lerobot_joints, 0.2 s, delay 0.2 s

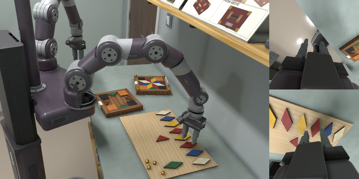R joints 36 45 27 68 0 40 -46, 444 -469 52, 0 0 -100, 16 -99 0, 40. L joints 35 16 16 119 1 28 -18, 325 369 160, 1 0 -100, 30 -95 0, 42. Torso joints 773. Base. Camera -314 -972 756, 56 67 -48, 79 -61 6
{"right_j1.pos": 36.2, "right_j2.pos": 45.3, "right_j3.pos": 26.9, "right_j4.pos": 68.2, "right_j5.pos": 0.1, "right_j6.pos": 39.7, "right_j7.pos": -45.7, "right_grip.pos": 43, "left_j1.pos": 34.8, "left_j2.pos": 15.8, "left_j3.pos": 16.5, "left_j4.pos": 119.1, "left_j5.pos": 1.2, "left_j6.pos": 28.0, "left_j7.pos": -18.5, "left_grip.pos": 45, "t1.pos": 773.0, "forward.pos": 0.0, "left.pos": 0.0, "turn_left.pos": 0.0}

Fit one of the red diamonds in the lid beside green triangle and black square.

{"right_j1.pos": 36.7, "right_j2.pos": 47.9, "right_j3.pos": 26.5, "right_j4.pos": 66.3, "right_j5.pos": 0.0, "right_j6.pos": 39.5, "right_j7.pos": -41.1, "right_grip.pos": 43, "left_j1.pos": 34.8, "left_j2.pos": 15.8, "left_j3.pos": 16.5, "left_j4.pos": 119.1, "left_j5.pos": 1.1, "left_j6.pos": 27.9, "left_j7.pos": -18.4, "left_grip.pos": 45, "t1.pos": 773.0, "forward.pos": -0.1, "left.pos": 0.2, "turn_left.pos": 0.0}
